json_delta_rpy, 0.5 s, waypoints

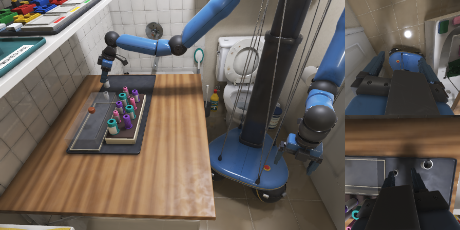R 392 -811 116, 25 -34 -90, -81 -59 0, 46. L 510 150 55, 0 0 -100, 0 -100 0, 94. Camera 1078 -10 683, -66 -37 -66, -46 89 -4

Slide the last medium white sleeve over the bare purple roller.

{"right": {"position": {"x": -53.3, "y": -59.9, "z": -9.7}, "rotation": {"roll": -3.3, "pitch": -2.4, "yaw": -33.4}}, "left": {"position": {"x": 0.0, "y": 0.1, "z": -0.1}, "rotation": {"roll": 0.0, "pitch": 0.0, "yaw": 0.1}}}
